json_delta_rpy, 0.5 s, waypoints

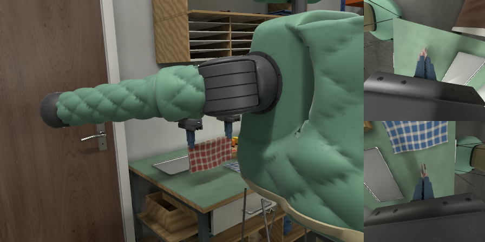R 556 -197 1001, 0 0 -100, -100 -2 0, 2. L 554 18 1001, 0 0 -100, 100 2 0, 3. Base. Camera -430 711 1346, 82 -54 -19, -56 -83 -6

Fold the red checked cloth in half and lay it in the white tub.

{"right": {"position": {"x": 0.0, "y": -0.7, "z": -0.1}, "grip": 0.00}, "left": {"position": {"x": 0.1, "y": -1.1, "z": 0.4}, "grip": 0.05}, "base": {"forward": 0.0, "left": -42.7, "turn_left": 0.0}}
